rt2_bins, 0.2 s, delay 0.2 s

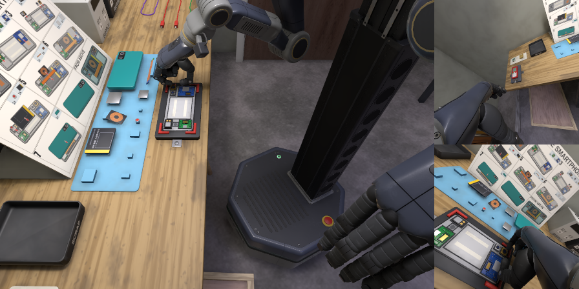R 369 -200 878, -3 2 -100, 89 -45 -4, 9, tips 18 29 107, 18 63 108, 7 44 68, -10 41 60, -22 41 55. L 334 359 1116, 0 0 -100, -100 0 0, 96, tips 15 12 123, 21 -106 124, 4 -106 125, -13 -107 122, -28 -104 102. Base. Camera 536 389 1420, -26 -53 -81, -89 45 -1

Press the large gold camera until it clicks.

0 127 128 122 128 130 128 231 128 128 128 128 128 128 128 128 128 128 128 129 128 128 129 128 128 128 128 128 128 0 128 128 128 128 128 128 128 128 128 128 128 128 128 128 128 128 128 128
